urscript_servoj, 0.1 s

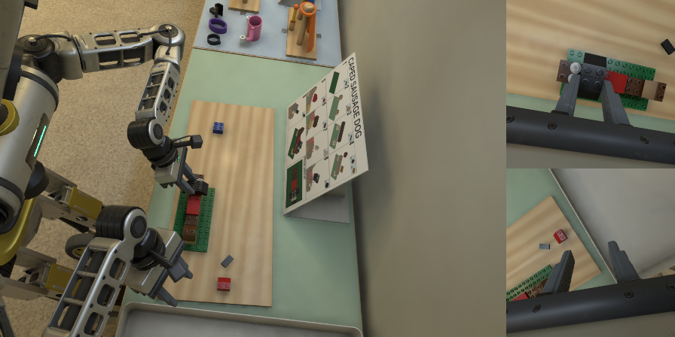R joints 98 60 -86 134 -105 99 97, 387 -236 202, 38 -18 -91, -43 -90 0, 48. L joints 83 30 -94 127 -124 90 94, 388 59 106, 44 -3 -90, -8 -100 0, 30. Torso joints 325. Base. Camera 445 -465 947, 10 56 -82, 99 -3 11
servoj([1.7034, 1.0484, -1.4970, 2.3456, -1.8265, 1.7258, 1.6957]) # right
rq_move(143) # right
servoj([1.4568, 0.5229, -1.6323, 2.2218, -2.1724, 1.5638, 1.6342]) # left
rq_move(184) # left
set_torso([0.325])
set_base([0.000, 0.000, 0.0000])

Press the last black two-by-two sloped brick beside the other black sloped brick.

servoj([1.4521, 0.5190, -1.6495, 2.2570, -2.2368, 1.5778, 1.6751]) # left
rq_move(208) # left
set_base([0.000, 0.000, 0.0001])
